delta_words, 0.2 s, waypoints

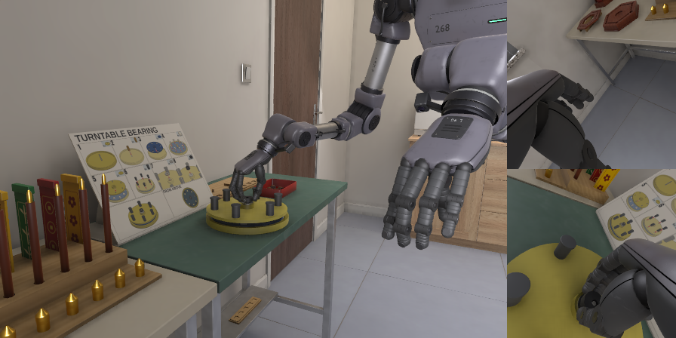R -10 288 1034, 0 100 -1, -93 0 -36, 20, tips 16 31 123, 22 63 125, 5 70 125, -12 62 121, -31 63 109. L 215 156 448, 0 100 0, 79 0 61, 96, tips 15 12 123, 26 -105 124, 5 -106 125, -16 -106 122, -40 -102 103. Base. Camera 360, 0 19 98, 100 -1 0

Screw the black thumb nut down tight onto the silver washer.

R left 2 up 1 away 5 ccw 8 close 15t506528488i499487495m500488496r500500500l500500500 L left 1 away 2 tipaway 0 B500500500
